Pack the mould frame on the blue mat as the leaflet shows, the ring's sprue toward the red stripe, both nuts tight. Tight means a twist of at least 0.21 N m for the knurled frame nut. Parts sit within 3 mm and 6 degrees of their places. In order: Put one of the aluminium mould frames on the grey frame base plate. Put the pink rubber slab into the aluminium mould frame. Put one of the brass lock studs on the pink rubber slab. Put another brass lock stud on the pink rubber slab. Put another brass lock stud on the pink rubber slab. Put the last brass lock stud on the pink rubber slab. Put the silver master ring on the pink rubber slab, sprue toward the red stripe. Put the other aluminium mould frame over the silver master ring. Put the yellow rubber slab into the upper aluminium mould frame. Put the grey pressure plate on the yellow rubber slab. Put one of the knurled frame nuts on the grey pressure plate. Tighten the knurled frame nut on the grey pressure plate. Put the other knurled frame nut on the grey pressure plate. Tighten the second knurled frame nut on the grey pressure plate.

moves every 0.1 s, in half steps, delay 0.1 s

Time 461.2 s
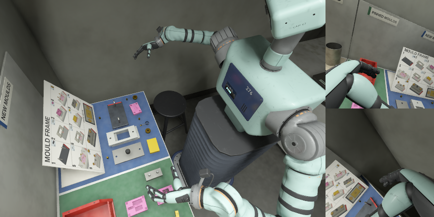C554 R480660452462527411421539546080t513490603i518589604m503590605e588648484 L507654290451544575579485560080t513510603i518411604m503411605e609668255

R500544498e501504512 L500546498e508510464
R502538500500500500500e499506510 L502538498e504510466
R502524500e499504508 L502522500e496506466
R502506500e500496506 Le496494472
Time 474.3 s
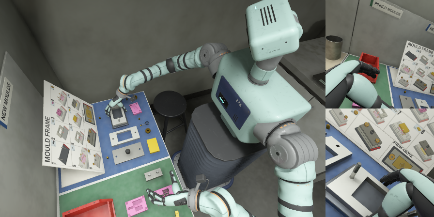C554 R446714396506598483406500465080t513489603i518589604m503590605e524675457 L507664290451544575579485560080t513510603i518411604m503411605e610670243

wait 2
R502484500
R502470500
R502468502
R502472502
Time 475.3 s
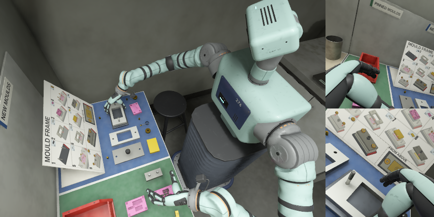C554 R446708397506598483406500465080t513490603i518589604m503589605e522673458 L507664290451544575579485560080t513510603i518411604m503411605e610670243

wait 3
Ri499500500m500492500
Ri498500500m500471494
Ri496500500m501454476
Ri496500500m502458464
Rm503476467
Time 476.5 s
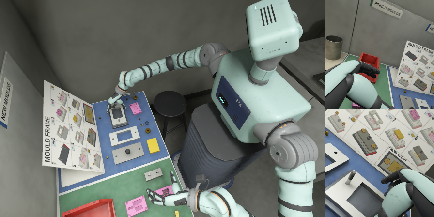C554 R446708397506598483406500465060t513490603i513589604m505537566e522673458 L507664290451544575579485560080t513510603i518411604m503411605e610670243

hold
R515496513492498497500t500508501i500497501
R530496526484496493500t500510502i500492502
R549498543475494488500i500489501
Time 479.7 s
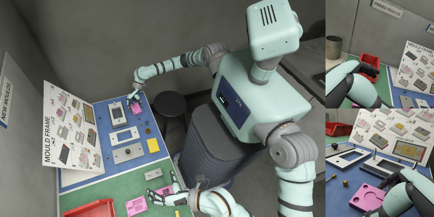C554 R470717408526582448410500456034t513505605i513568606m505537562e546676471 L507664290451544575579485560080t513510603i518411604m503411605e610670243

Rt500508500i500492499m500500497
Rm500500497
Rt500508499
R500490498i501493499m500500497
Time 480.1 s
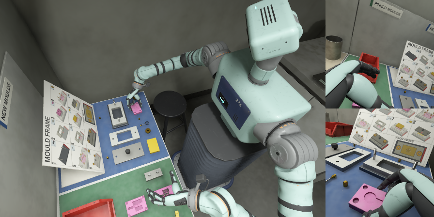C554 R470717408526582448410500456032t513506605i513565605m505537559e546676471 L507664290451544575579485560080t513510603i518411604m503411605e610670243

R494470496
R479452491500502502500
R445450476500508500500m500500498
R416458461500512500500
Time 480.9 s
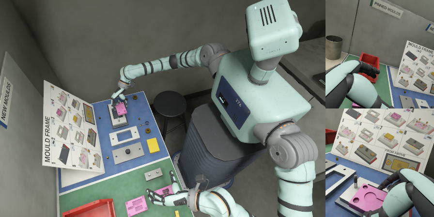C554 R449707398521581446407501464031t513507604i513565605m505537554e527674462 L507664290451544575579485560080t513510603i518411604m503411605e610670243

R492512495
hold
hold
hold
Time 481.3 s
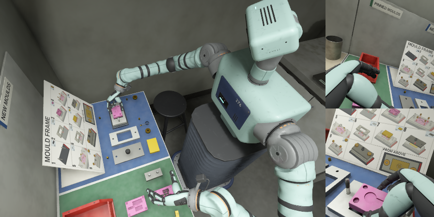C554 R445710396520582446406500466032t513507604i513565605m505538553e525675458 L507664290451544575579485560080t513510603i518411604m503411605e610670243

R502498500504502502500
R504500500506504502500
R504500500
R500500500
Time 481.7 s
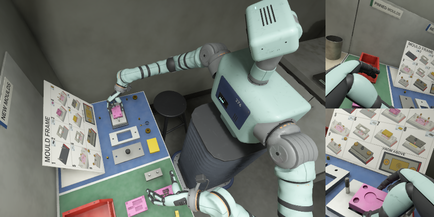C554 R445710396518583447405500467032t513507604i513565605m505538553e525675458 L507664290451544575579485560080t513510603i518411604m503411605e610670243

R500500500t501508500
R504498498
hold
R504498502
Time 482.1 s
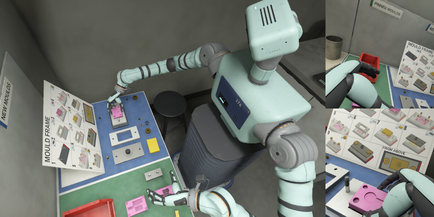C554 R445711396518583447405500468032t513507604i513565605m505538553e525676458 L507664290451544575579485560080t513510603i518411604m503411605e610670243

hold
R502498502
R500498502
hold
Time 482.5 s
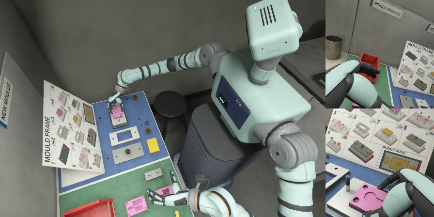C554 R445711396518583447405500468032t513507604i513565605m505538553e526676458 L507664290451544575579485560080t513510603i518411604m503411605e610670243

R500498500
R502498498
hold
hold
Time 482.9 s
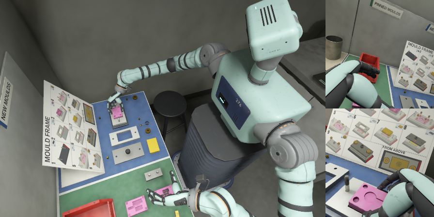C554 R445711396518583447405500468032t513507604i513565605m505538553e525676458 L507664290451544575579485560080t513510603i518411604m503411605e610670243

hold
Rt501507500i500493499
Rt500503500i500497500
Rt500499500i500501500
hold
Rt500499500i500502500
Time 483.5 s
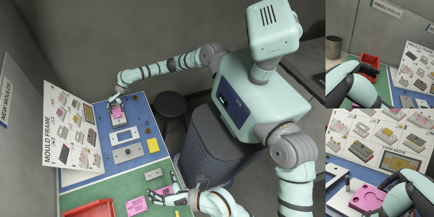C554 R445711396518583447405500468033t513506604i513565605m505538553e525676458 L507664290451544575579485560080t513510603i518411604m503411605e610670243

Rt500498500i500502500
Rt500497500i500504500
Rt500495500i500510500m500499504
Ri500511500m500498506
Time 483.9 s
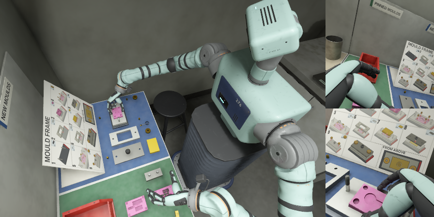C554 R445711396518583447405500468036t513504604i513567605m505538553e525676458 L507664290451544575579485560080t513510603i518411604m503411605e610670243

Rt499498500i499510500m500498506
Rt499501500i499503500m500500505
Rt500503500i500498500m500501504
Rt500503500
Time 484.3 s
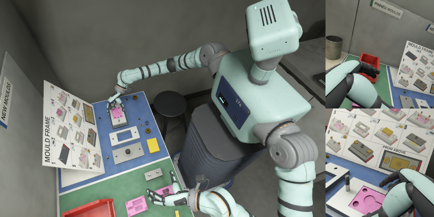C554 R445712396518583447405500468044t513500604i513579605m505536559e525676458 L507664290451544575579485560080t513510603i518411604m503411605e610670243

hold
Rt500502500i500499500m500500501
hold
R500488500t500503500
R500476502
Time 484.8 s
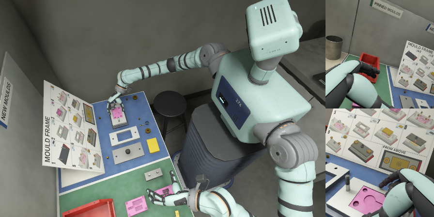C554 R445712396518583447405500468041t513502604i513576605m505537562e526676458 L507664290451544575579485560080t513510603i518411604m503411605e610670243

R502470504t500501500
R502470506
R502478504
R502490502
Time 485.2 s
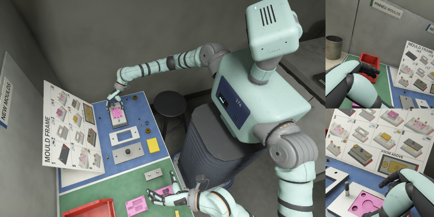C554 R445706397518583447405500468039t513504604i513576605m505537562e525673460 L507664290451544575579485560080t513510603i518411604m503411605e610670243

hold
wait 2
R502496500t500498500i500502500
Rt500493500i500507500
Rt500489500i500511499
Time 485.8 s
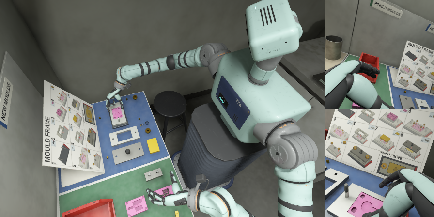C554 R445705397518583447405500468040t513503604i513576605m505537562e525673460 L507664290451544575579485560080t513510603i518411604m503411605e610670243

Rt500488499i500511498
Rt500492499
Rt500496499
hold
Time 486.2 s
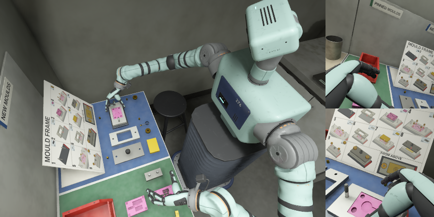C554 R445705397518583447405500468059t513490603i513589604m505537562e525673460 L507664290451544575579485560080t513510603i518411604m503411605e610670243

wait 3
R498498500500506502500t500501500i500497501
R492496499498514502500t500506501i500489498
R488496497498522500500t500509499i500483489
R484496497498530500500t500512494i500485487
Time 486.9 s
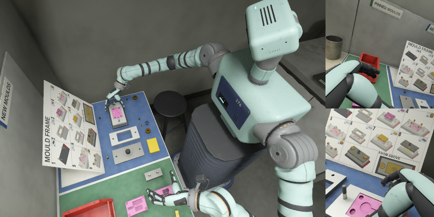C554 R444705397515583446404499472056t513492604i513585604m505537562e525673460 L507664290451544575579485560080t513510603i518411604m503411605e610670243

R478496497498538500500t500513488i500490490
R476498496496542500500t500511488i501490496
R474498494496546502500t500511491i501489499
R474498494498548502500t501511496i502489500
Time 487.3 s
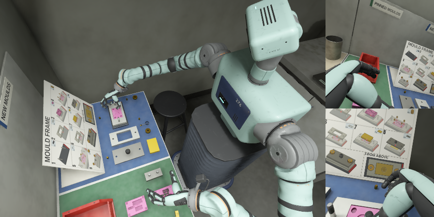C554 R438705396500582442400500499031t513507595i513567592m505537562e526676458 L507664290451544575579485560080t513510603i518411604m503411605e610670243

R472500494496548502500t501510499i501495500
R474504494496548502500t501509500i500497500
R476512494498546502500t500500499i500498499m500500499
R478516495498544502500t500496500i500498500m499500500
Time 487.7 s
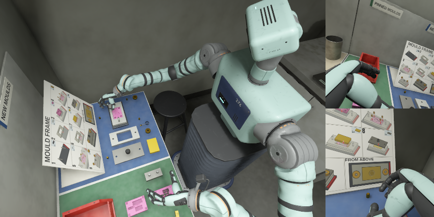C554 R431706395479580444406500535015t514519591i514557592m505537562e527684447 L507664290451544575579485560080t513510603i518411604m503411605e610670243

R484516495498536502500t500500499i500498500
R488514495500528502500t500503500m500500501
R490512497500522500500
R494506498500516500500t501504500
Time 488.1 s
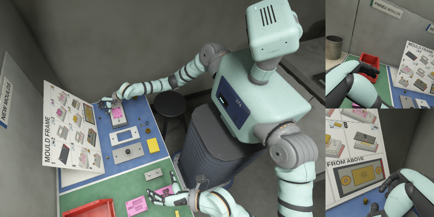C554 R426710394463579450419500559014t514519590i514555592m505536562e528689435 L507664289451544575579485560080t513510603i518411604m503411605e610670243

R498502500t500501499i500498499
Rt501503499i501496498m500500498
Rt500500501i500499500m500501500
Rt500502500i500498500m500500499
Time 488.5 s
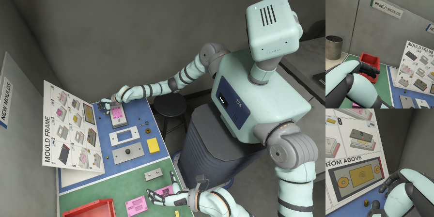C554 R425711394460579453424500565009t514523590i515553590m505536562e527690431 L507664289451544575579485560080t513510603i518411604m503411605e610670243

Ri499502501m500500501
Rt500501500
hold
Ri500501500
hold
R502498502
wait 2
R496508496
R489520489
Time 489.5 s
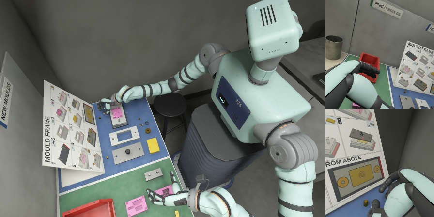C554 R425711394460579453424500565009t514524591i515555591m505537562e528690431 L507664289451544575579485560080t513510603i518411604m503411605e610670243

R487524485
R489524483
R491520485
R493514490t500503500i500497500
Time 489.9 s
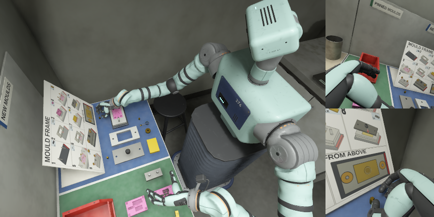C554 R422717391460579453424500564009t514524591i515555591m505537562e525689428 L507664289451544575579485560080t513510603i518411604m503411605e610670243

R494510494t500505500i500495500
R498506498
R500500498i500495500
Ri500495500
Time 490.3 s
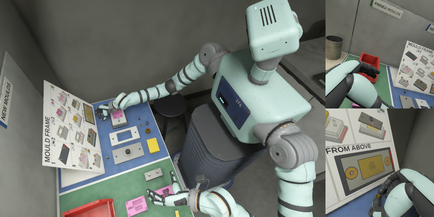C554 R421720389460579453424500565003t514528591i515551592m505536562e524689426 L507664289451544575579485560080t513510603i518411604m503411605e610670243

Ri500495500
Rt500498499i500499499
Rt501500498i501499498m500500498
Rm500500497
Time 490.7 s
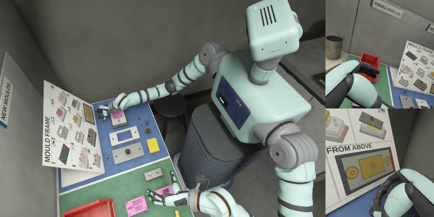C554 R421720389460579453424500565002t514528591i515548592m505536562e524689426 L507664289451544575579485560080t513510603i518411604m503411605e610670243

R502494502t501504499i501497499
R504476502i500497500m500500497
R512454501m500500497
R536434502500500502500
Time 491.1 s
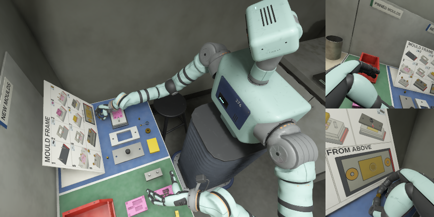C554 R421718389460579453424500564001t515528590i516547591m505537559e524689426 L507664289451544575579485560080t513510603i518411604m503411605e610670243

R560428502m500500498e537518510
R586446503502500502500i501496498e555526514
R602474504e575532513
R598506504502500502500e581530513
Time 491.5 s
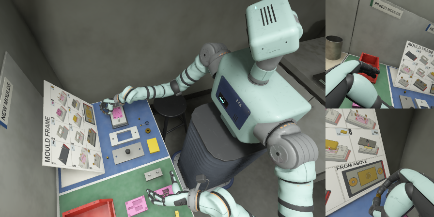C554 R433705389459579454424498565001t515528590i516547592m505537556e533693429 L507664289451544575579485560080t513510603i518411604m503411605e610670243

R582530503e575522517
R554540501
R526536502
R508520501
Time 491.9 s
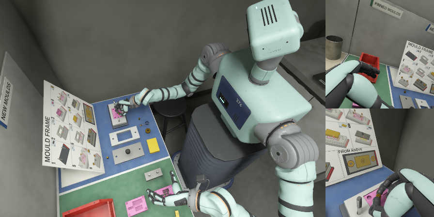C554 R450710390458578454424497565001t515528590i516547592m505537556e548698432 L507664289451544575579485560080t513510603i518411604m503411605e610670243

hold
R502498502
hold
hold
